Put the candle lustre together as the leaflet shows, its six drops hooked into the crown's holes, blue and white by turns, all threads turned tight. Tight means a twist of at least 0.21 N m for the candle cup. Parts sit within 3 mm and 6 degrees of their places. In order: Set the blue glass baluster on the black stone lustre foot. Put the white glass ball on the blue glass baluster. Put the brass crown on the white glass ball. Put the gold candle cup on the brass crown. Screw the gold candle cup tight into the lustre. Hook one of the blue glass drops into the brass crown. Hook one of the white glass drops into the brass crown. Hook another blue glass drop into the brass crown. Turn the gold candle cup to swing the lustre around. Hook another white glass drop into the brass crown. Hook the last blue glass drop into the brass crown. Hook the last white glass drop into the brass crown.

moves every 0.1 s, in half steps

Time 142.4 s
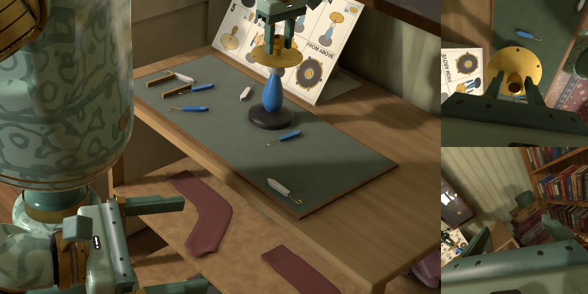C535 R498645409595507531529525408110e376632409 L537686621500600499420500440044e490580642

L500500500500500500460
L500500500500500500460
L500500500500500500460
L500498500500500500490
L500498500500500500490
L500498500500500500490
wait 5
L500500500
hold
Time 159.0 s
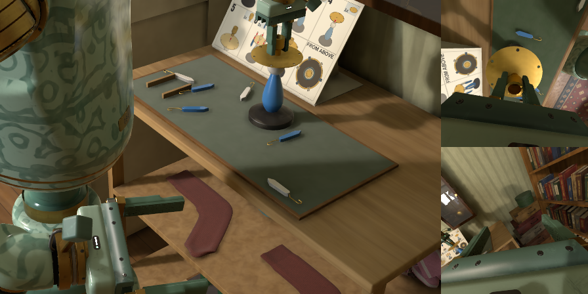C535 R498645409595507531529525408110e376632409 L537687621500600499420499440029e490580642

hold
L500500500
hold
hold
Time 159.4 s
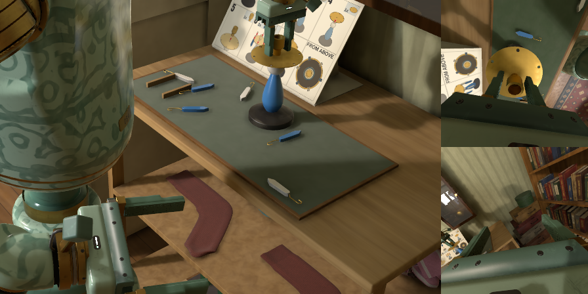C535 R498645409595507531529525408110e376633409 L537687621500600499420499440044e490580642

hold
L500500500500500500460
L500500500500500500460
L500500500500500500464
hold
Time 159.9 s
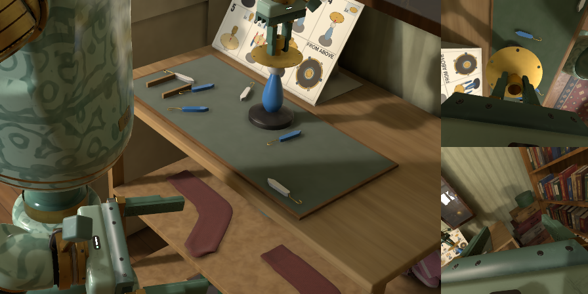C535 R498645409595507531529525408110e376632409 L537687621500600499420499440029e491580642

hold
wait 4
L500502500500500500515
L500500500
hold
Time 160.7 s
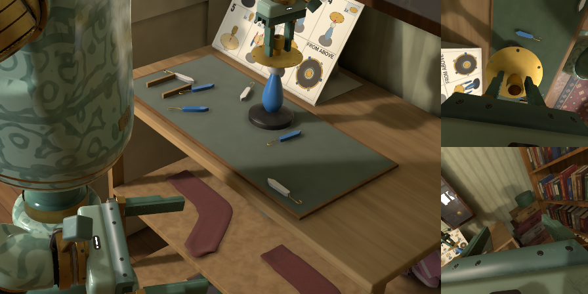C535 R498645409595507531529525408110e376633409 L537687621500600499420499440044e491581642

hold
hold
L498500500500500500460
L498500500500500500460
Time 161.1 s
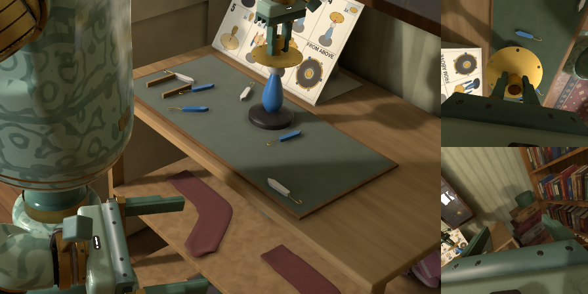C535 R498645409595507531529525408110e376632409 L537687621500600499420499440029e491580642

L500500500500500500471
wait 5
L500502500
hold
hold
L500502500500500500515
hold
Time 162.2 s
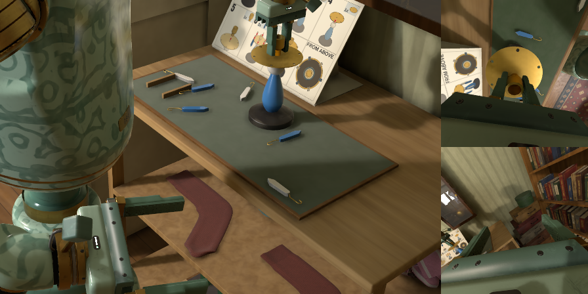C535 R498645409595507531529525408110e376633409 L537687621500600499420499440038e491580642

L500500500
hold
hold
hold
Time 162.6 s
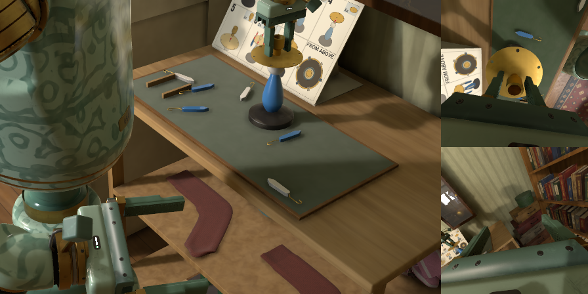C535 R498645409595507531529525408110e376632409 L537687621500600499420499440044e491580642

L500500502500500500460
L500500502500500500460
L500500500500500500471
hold
hold
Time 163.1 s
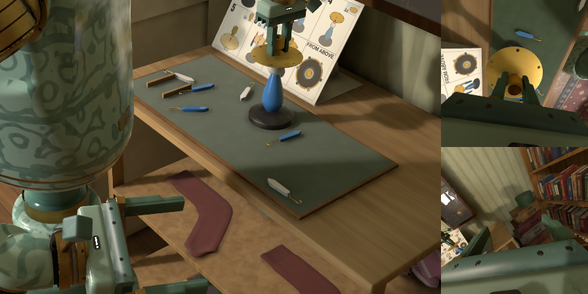C535 R498645409595507531529525408110e376632409 L537687621500600499420499440029e491580642

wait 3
L500502500
hold
hold
L500502500500500500515
hold
L498500500
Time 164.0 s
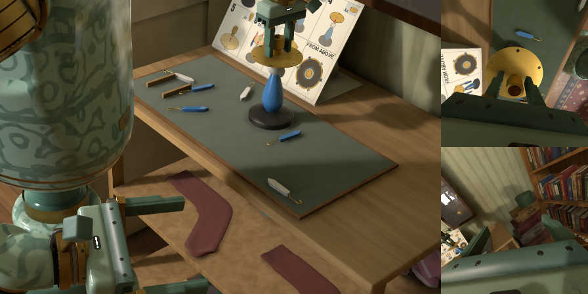C535 R498645409595507531529525408110e376633409 L537688621500600499420499440044e491581642

hold
hold
hold
L500500502500500500460
